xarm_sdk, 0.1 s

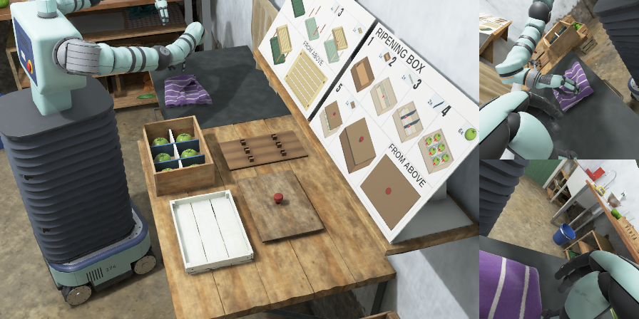R 523 58 65, 0 0 -100, -55 83 0, 37, tips 9 17 104, 18 73 105, 3 60 105. L 566 262 199, 0 -1 -100, 11 99 -1, 37, tips 8 -17 104, 17 -73 105, 4 -60 106. Base. Camera -303 -1731 1149, 42 65 -63, 84 -54 0
right.set_servo_cartesian([522.8, 58.0, 65.1, -179.8, 0.1, -146.5])
right.set_gripper_position(391)
right.move_thumb(9.0, 16.6, 104.1)
right.move_index(17.7, 72.6, 105.3)
right.move_middle(3.5, 60.0, 105.2)
left.set_servo_cartesian([566.4, 262.1, 198.8, -179.5, 0.0, 173.7])
left.set_gripper_position(394)
left.move_thumb(7.7, -16.8, 104.4)
left.move_index(17.4, -73.3, 105.4)
left.move_middle(3.6, -60.1, 105.6)
base.move(0.0, 0.0, 0.0)

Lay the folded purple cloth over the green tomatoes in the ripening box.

right.set_servo_cartesian([522.2, 51.4, 88.5, -179.8, 0.1, -149.7])
right.move_thumb(9.3, 16.8, 103.6)
right.move_index(17.8, 72.7, 105.2)
right.move_middle(3.1, 60.3, 104.6)
left.set_servo_cartesian([566.3, 261.3, 199.1, -179.6, -0.1, 173.7])
left.set_gripper_position(388)
left.move_thumb(7.9, -16.5, 104.6)
left.move_index(18.2, -72.8, 105.5)
left.move_middle(3.7, -60.3, 105.6)
base.move(-0.1, -0.1, 0.0)
